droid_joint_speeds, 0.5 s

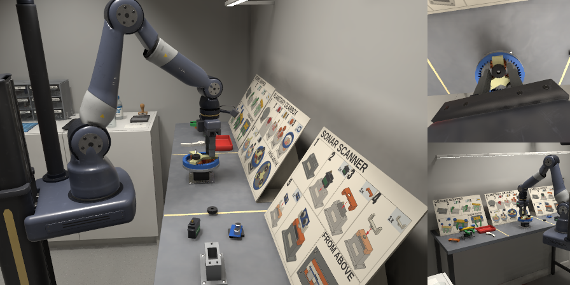R joints -3 26 99 0 55 9, 449 22 104, -1 0 -100, -11 -99 0, 37. Torso joints 513. Base. Camera 71 -1026 529, 33 88 -33, 94 -35 -1

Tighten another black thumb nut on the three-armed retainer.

[0.00, 0.00, 0.00, 0.00, 0.00, -2.01, 0.66, 0.000, 0.000, 0.000, 0.000]
